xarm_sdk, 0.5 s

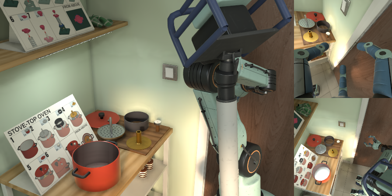R 163 -276 370, 78 -42 -47, -53 -83 -16, 74, tips 0 -45 146, 39 22 146, -39 22 146. Base. Camera -289 924 900, 53 -74 -42, -82 -58 0
arm.set_servo_cartesian([163.0, -276.3, 370.0, -161.6, -60.6, -48.9])
arm.set_gripper_position(443)
arm.move_thumb(0.0, -45.3, 146.2)
arm.move_index(38.9, 22.3, 146.5)
arm.move_middle(-38.9, 22.4, 146.5)
base.move(0.0, 0.0, 0.0)

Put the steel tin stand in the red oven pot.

arm.set_servo_cartesian([162.0, -275.7, 370.2, -161.6, -60.7, -48.9])
arm.set_gripper_position(445)
arm.move_thumb(0.0, -45.6, 146.3)
arm.move_index(39.3, 22.4, 146.5)
arm.move_middle(-39.3, 22.5, 146.5)
base.move(38.2, -39.4, 0.2)
